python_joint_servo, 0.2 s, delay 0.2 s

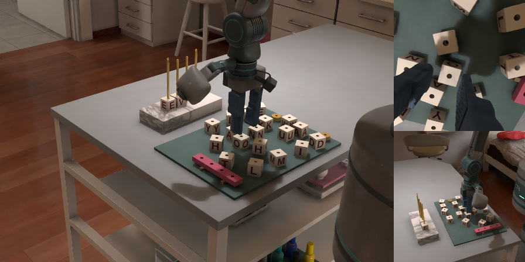R joints -7 46 117 -2 17 3, 485 46 68, 1 0 -100, -10 99 0, 36. Torso joints 220. Base. Camera -387 827 679, 70 -53 -47, -59 -81 2
arm.servo_j([-0.122, 0.805, 2.049, -0.035, 0.289, 0.052])
arm.gripper.move(0.036)
torso.move(0.220)
base.move(0.000, 0.000, 0.000)

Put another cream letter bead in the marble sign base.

arm.servo_j([-0.124, 0.830, 2.040, -0.037, 0.273, 0.057])
